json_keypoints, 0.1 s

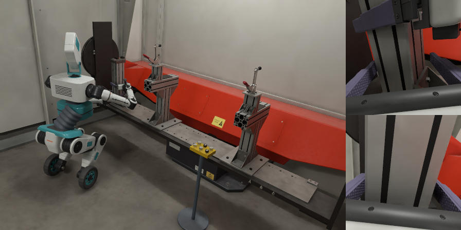R 643 -17 220, 50 87 -1, 87 -50 0, 128. L 599 -55 127, 99 14 2, 14 -99 0, 128. Base. Camera -1538 -1501 1043, 85 33 -41, 39 -92 7
{"right": {"points": [583.6, -121.1, 220.9, 578.9, 19.8, 219.2, 707.4, -53.6, 219.9]}, "left": {"points": [479.8, -71.7, 125.2, 609.2, -127.8, 127.4, 588.0, 18.7, 127.1]}, "base": [0.0, 0.0, 0.000]}

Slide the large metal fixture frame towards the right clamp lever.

{"right": {"points": [603.2, -143.6, 221.4, 609.9, -2.8, 220.9, 732.0, -86.4, 221.9]}, "left": {"points": [478.5, -90.5, 126.8, 603.2, -156.1, 129.8, 593.1, -8.4, 128.6]}, "base": [-0.1, 0.1, 0.000]}
